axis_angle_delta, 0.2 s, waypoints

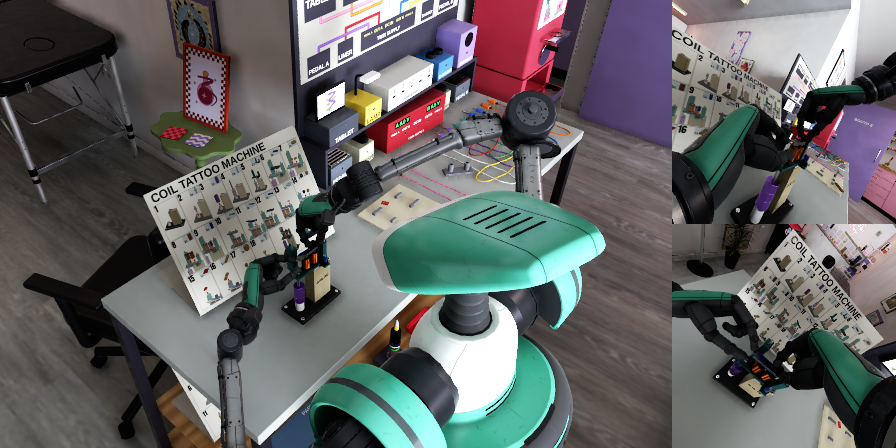R 465 -119 1081, 4 1 -100, 98 19 4, 0, tips 5 40 125, 25 54 125, 6 44 72, -10 41 65, -21 41 57. L 465 -53 1055, -18 -97 -15, -84 23 -49, 1, tips 15 -35 125, 16 -59 125, 7 -44 74, -10 -40 66, -22 -39 60. Base. Camera -223 566 1950, 51 -56 -65, -74 -67 0

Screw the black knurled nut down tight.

right position: 0.0 0.0 0.1; thumb: 0.9 0.4 -0.1; index: -0.5 -0.4 -0.1; middle: 0.0 0.0 0.0; ring: 0.0 0.0 -0.1; little: -0.1 0.0 -0.1
left position: 0.0 0.0 0.0; gripper: 0.2; thumb: 0.1 0.0 -0.1; index: -0.1 0.1 0.1; middle: 0.0 0.0 0.0; ring: 0.0 0.0 0.0; little: 0.0 0.1 -0.1
base: 0.0 0.0 0.0
